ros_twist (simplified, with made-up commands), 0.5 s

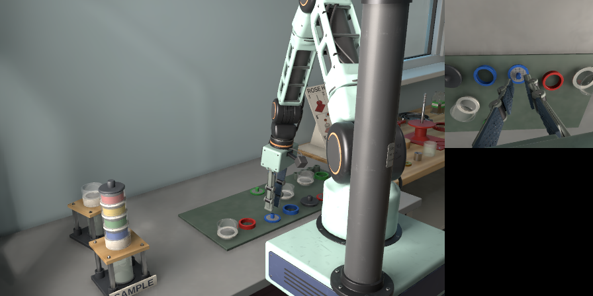R 456 -184 845, 13 3 -99, -25 97 0, 24. Base. Camera -412 620 1436, 76 -55 -34, -60 -80 -3

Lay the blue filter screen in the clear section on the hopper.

twist: {linear: {x: 0.003, y: 0.000, z: -0.050}, angular: {x: 0.00, y: 0.00, z: 0.00}}
gripper: {position: 0.024}
cmd_vel: {linear: {x: 0.000, y: 0.000}, angular: {z: 0.000}}
